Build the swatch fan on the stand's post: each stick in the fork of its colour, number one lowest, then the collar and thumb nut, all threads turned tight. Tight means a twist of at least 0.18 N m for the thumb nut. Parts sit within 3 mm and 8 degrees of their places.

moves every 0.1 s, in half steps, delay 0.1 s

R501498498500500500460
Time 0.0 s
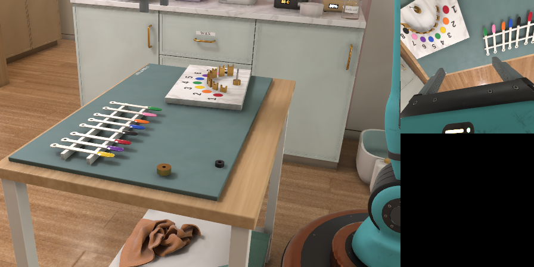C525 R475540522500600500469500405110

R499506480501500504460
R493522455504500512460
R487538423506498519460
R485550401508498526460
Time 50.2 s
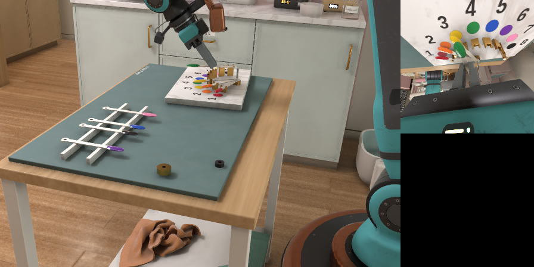C525 R513579539560580500500500600009

R518504538
R514506526
R508508513
R503512503
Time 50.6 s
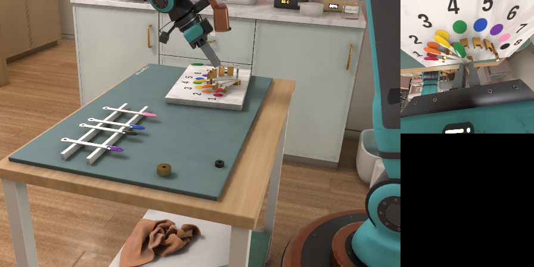C525 R516581546560580500500500600009

R503514499
R501518498
R501522498
R501524498
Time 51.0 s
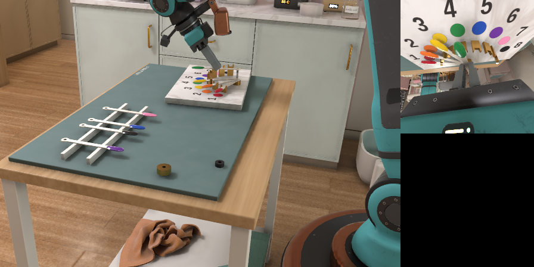C525 R517584546560580500500500600009

R501524498
R501520498
R501516498
hold
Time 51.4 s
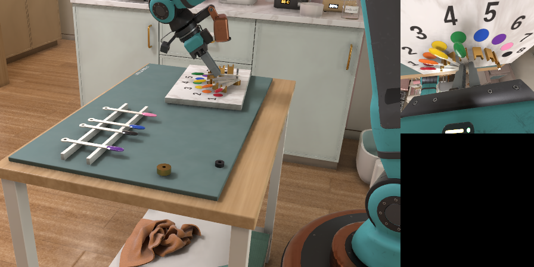C525 R516588546560580500500500600009

hold
hold
R501498498500500500504
hold
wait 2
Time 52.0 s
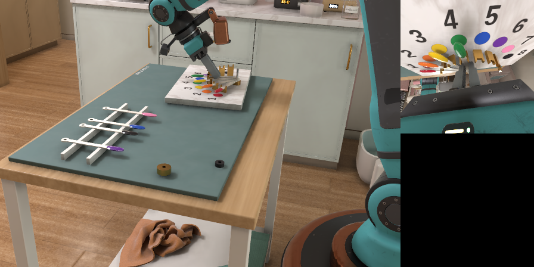C525 R516589546560580500500500600009

hold
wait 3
R503478499500496500500
R501458498500488500500
R499448496500476500500
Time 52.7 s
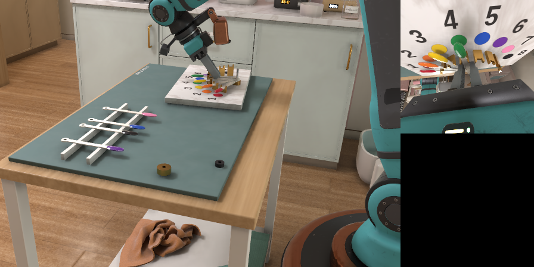C525 R516589546560580500500500600013

R495452490500464500506
R487464483500456500500
R482474474500452500500
R478484467502452501500
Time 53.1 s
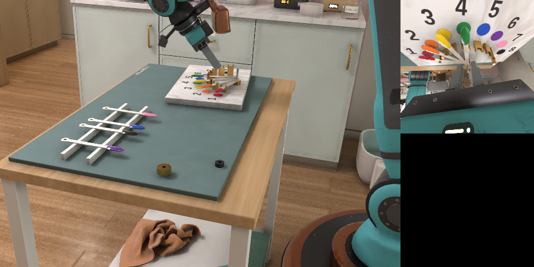C525 R515580545559580513478500598019

R476492461502452501500
R473494458501452503500
R471498456500452500500
R471498456500452500500
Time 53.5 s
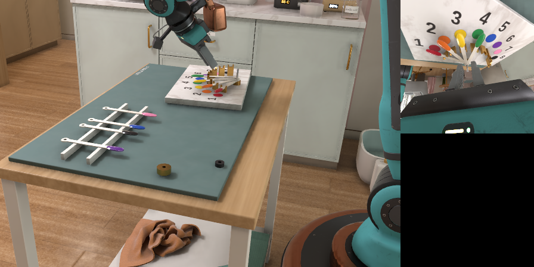C525 R511579540554580527455500589019

R470500453500452500500
R470500453499452502500
R470500453499452502500
R468498452499452502500
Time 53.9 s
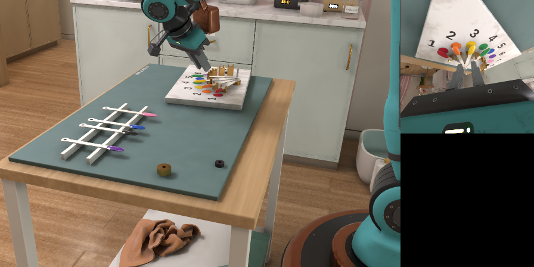C525 R506579532544580541431500572019

R468500452500452500500
R468498452500452500500
R468500452500452500500
R466500452499452502500
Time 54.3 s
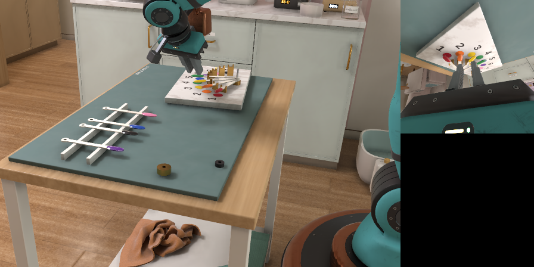C525 R499580523528580553412500547019

R466498452499452502500
R467500450499452502500
R467500450499452502500
R467500450499452502500
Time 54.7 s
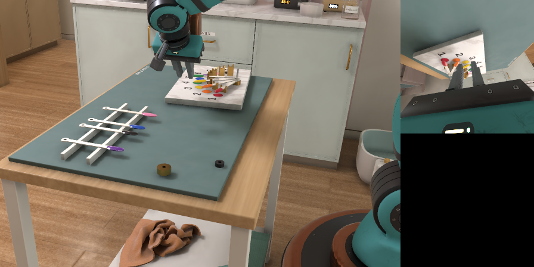C525 R493580515512580559402500520019

R467500450499450502500
R467498450499452502500
R468498448499452502500
R468500448500452500500
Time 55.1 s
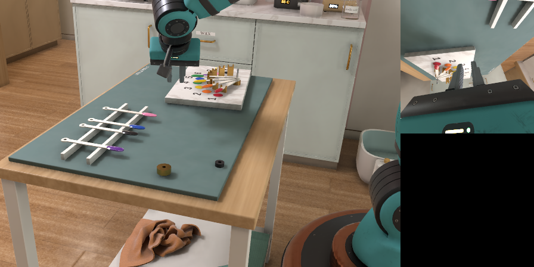C525 R487580506495580560400500491019

R467500445500452500500
R469500446500452500500
R469498446499452502500
R469500446499450502500
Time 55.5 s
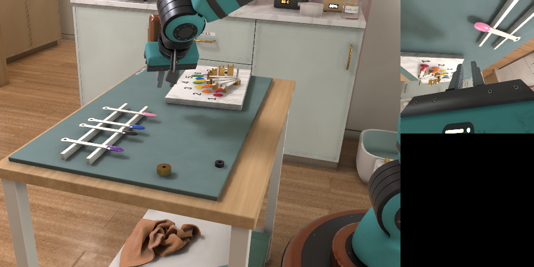C525 R481580497478580556407500463019

R467500445499450502500
R469500444500452500500
R469498444500452500500
R469498444497452501500
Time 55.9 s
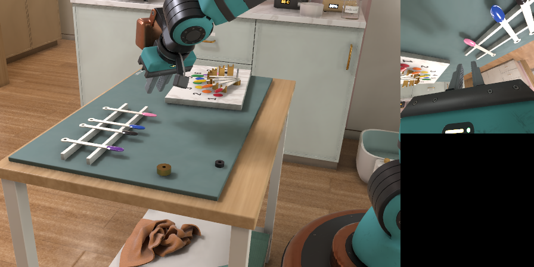C525 R475581488463580548421501438019

R469500444497452501500
R471504445497452501500
R471510445500452500500
R473516446500452500500
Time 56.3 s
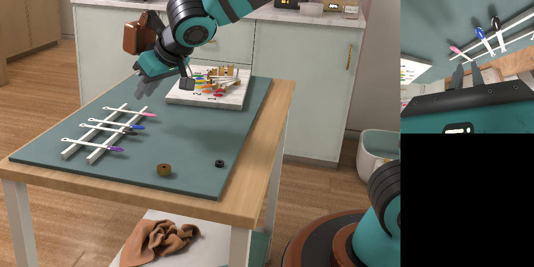C525 R470581478451580535442500419019

R473524446499452502500
R477528451499458502500
R482528462499466502500
R489520477500478500500
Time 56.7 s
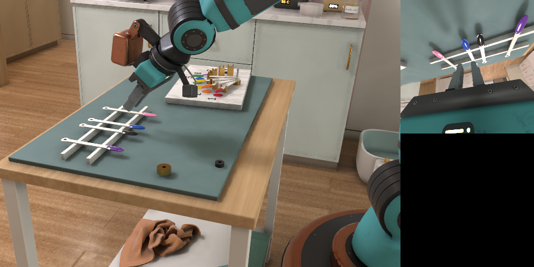C525 R465585470444580522463500407019

hold
hold
hold
hold
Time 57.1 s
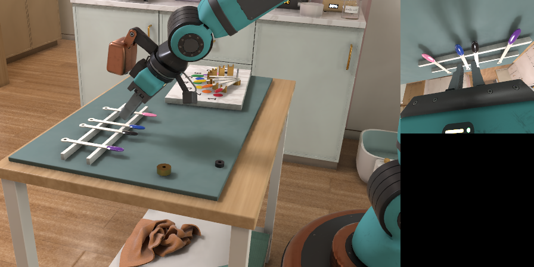C525 R464588467442580517473500404019

hold
hold
hold
R504498501
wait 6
R489504507
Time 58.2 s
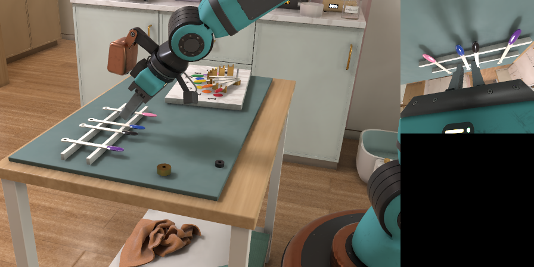C525 R464588468442580517472500404019

R476510513
R463520521498500499500
R460526522
R470528519
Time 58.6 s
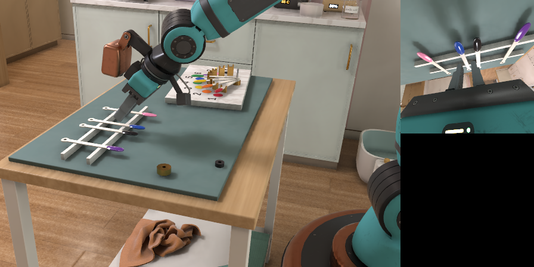C525 R459591470443580516473500404019

R481528510
R495516502
R500508500
hold
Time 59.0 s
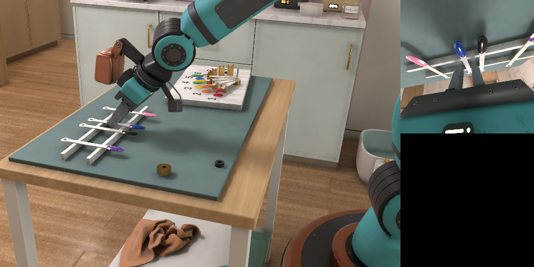C525 R456595472443580516472500404019

R502498501500500500495
hold
R502496501500500500496
hold
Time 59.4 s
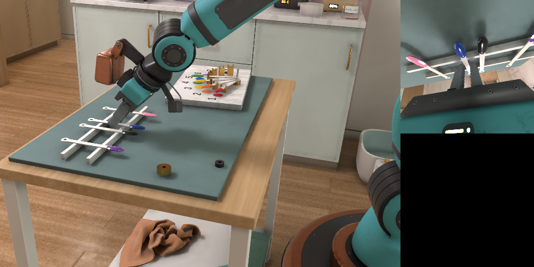C525 R456595472443580516472500404010

R503498499500500500497
R503498499
hold
hold
R503478503500504500500
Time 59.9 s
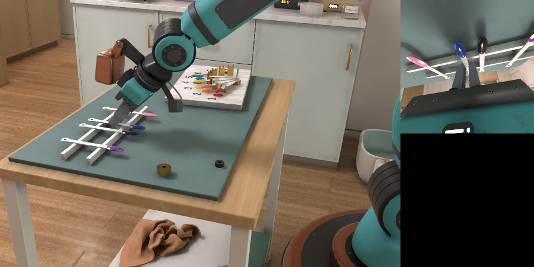C525 R457595472443580516472500404009

R505458504500512500500
R507444509500524500500
R512446515500536500500
R513454522502542501500
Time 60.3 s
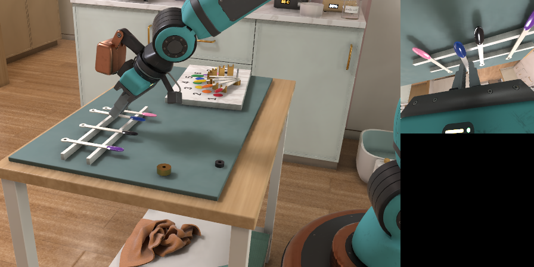C525 R457589473444580521465500407009

R516456527502546501500
R518460528502548501500
R521464531500548500500
R523470532500548500500
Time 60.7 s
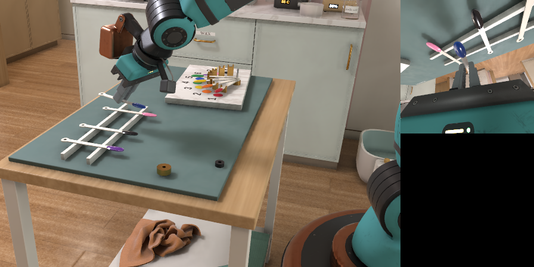C525 R460582477452580535441500419009

R526472535500548500500
R528478536500548500500
R529482538500546500500
R530488541500546500500
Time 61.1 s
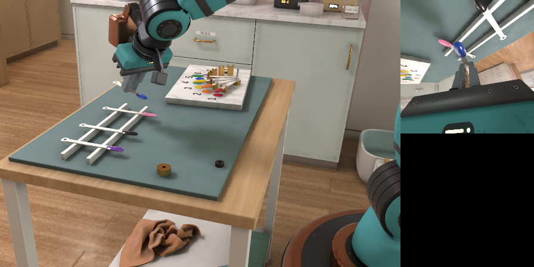C525 R465577484465580548419499442009

R533490544501546498500
R535494545501548498500
R537496545503548499500
R537498545502548501500
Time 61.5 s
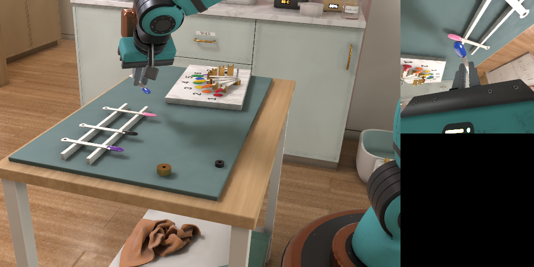C525 R469576490478581555407500463009

R537498545503548499500
R536498543500548500500
R536498543501548498500
R537498543500546500500
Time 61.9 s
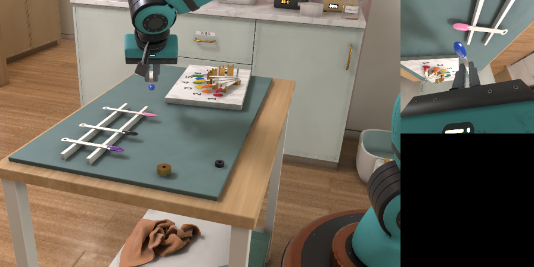C525 R476576498494580559400500491009

R537496543501546498500
R537498543500546500500
R536498541501548498500
R536498541500548500500
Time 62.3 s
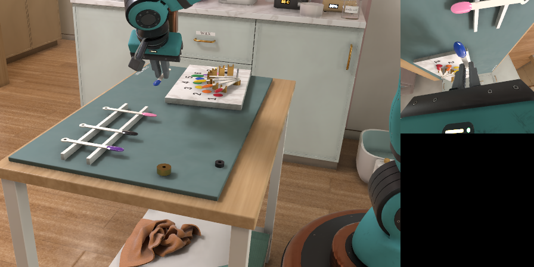C525 R482576506513580558402500522009

R536498541500548500500
R536498541500546500500
R537498539501546498500
R535496538501548498500
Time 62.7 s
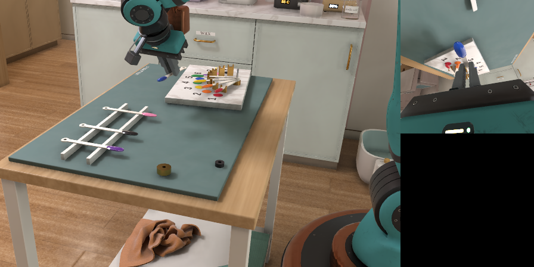C525 R488576513528581552412500548009

R535498538501548498500
R535498538500548500500
R535498538500546500500
R536496536500546500500
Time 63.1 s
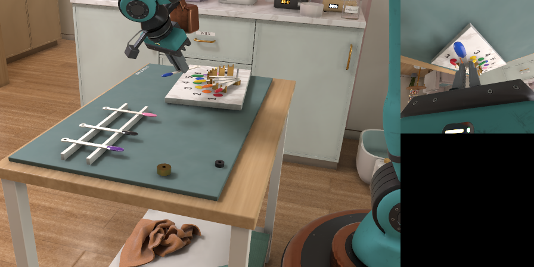C525 R494576519542581542430500571009

R534498536501546498500
R531498537501548498500
R531498537500548500500
R532498535500548500500
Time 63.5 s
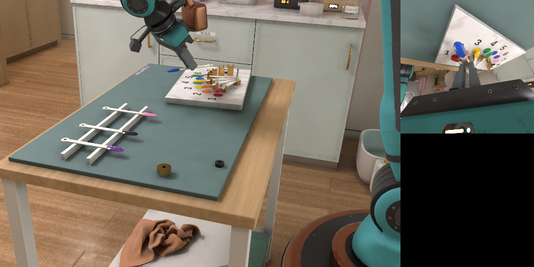C525 R500576525552580528452500588009

R534496536500546500500
R532498535501546498500
R532498535500546500500
R530498534500548500500
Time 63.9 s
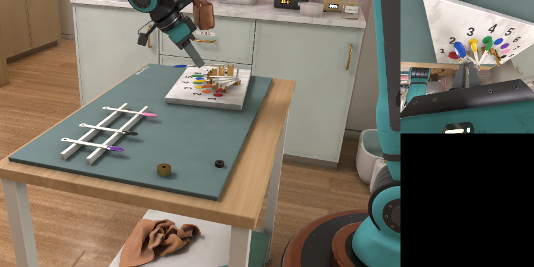C525 R505576532558580513478500598009

R530498534500548500500
R530500534501546498500
R528500536501546498500
R528504536500546500500
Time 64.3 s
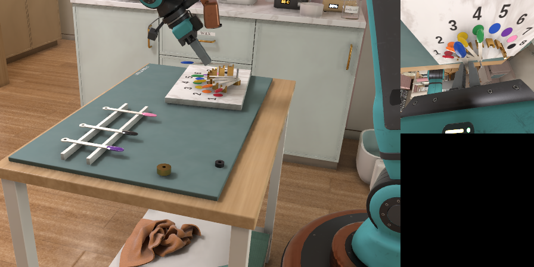C525 R510577538560580496506500600009

R528508536500546500500
R525512530500540500500
R521512525500532500500
hold
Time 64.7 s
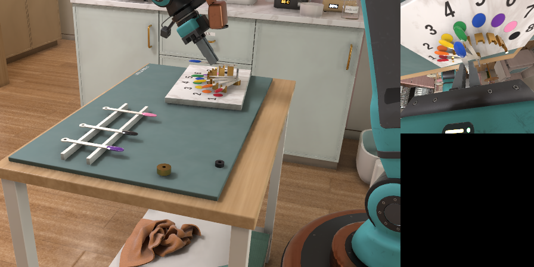C525 R514578543557580483529500596009

R507502505500508500500
hold
R501498498
hold
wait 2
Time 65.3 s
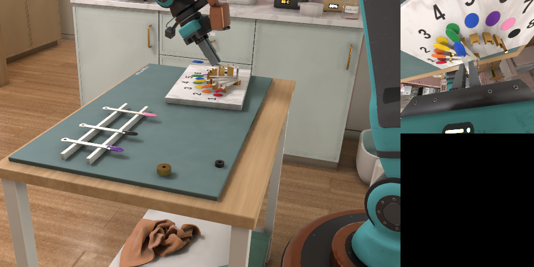C525 R515579544556580479534500594009

hold
R501496496
hold
hold
hold
R501498498
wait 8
R508502524
R515504546
